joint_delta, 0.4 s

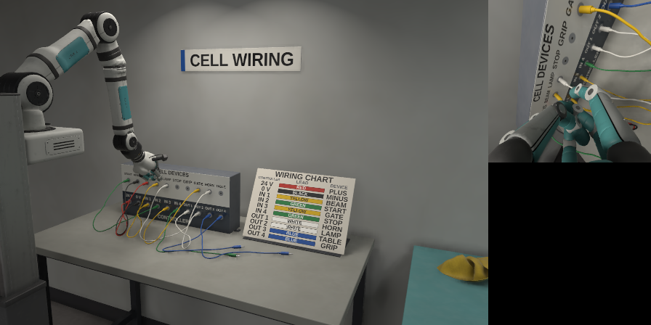R joints 4 48 125 -4 -38 -143, 614 -24 235, 71 0 -71, -57 59 -57, 21, tips 0 28 98, 13 -5 146, -7 -11 122, -8 11 147, -26 -8 109. Torso joints 953. Base. Camera -724 -1061 643, 89 42 -20, 43 -90 1

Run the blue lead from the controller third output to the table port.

R499500500502500499502t500499502i500500500m498498496r500499500l500500500 B500388499
